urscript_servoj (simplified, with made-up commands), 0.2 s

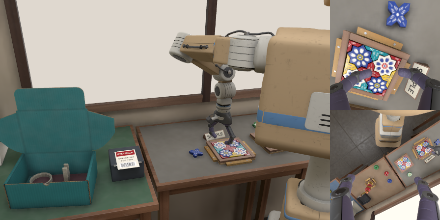R joints 156 -15 -128 67 -75 79 68, 343 -53 512, 0 0 -100, 0 100 0, 126, tips 0 -74 146, 0 74 147. L joints 80 59 -117 113 -57 -19 18, 276 370 40, 0 0 -100, 52 85 0, 50, tips 0 33 131, 0 -33 132. Torso joints 594. Base. Camera -889 173 732, 84 33 -43, 37 -93 1
right: servoj([2.7247, -0.2562, -2.2387, 1.1617, -1.3061, 1.3831, 1.1849])
right: rq_move(0)
right: set_thumb([0.000, -0.074, 0.146])
right: set_index([0.000, 0.074, 0.147])
left: servoj([1.3879, 1.0280, -2.0441, 1.9749, -1.0022, -0.3295, 0.3219])
left: rq_move(154)
left: set_thumb([0.000, 0.033, 0.131])
left: set_index([0.000, -0.033, 0.132])
set_torso([0.594])
set_base([0.000, 0.000, 0.0000])

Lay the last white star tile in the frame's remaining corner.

left: servoj([1.4521, 1.0500, -2.0208, 2.0438, -1.0909, -0.3048, 0.3830])
left: rq_move(153)
left: set_thumb([0.000, 0.034, 0.131])
set_base([0.000, 0.000, -0.0003])
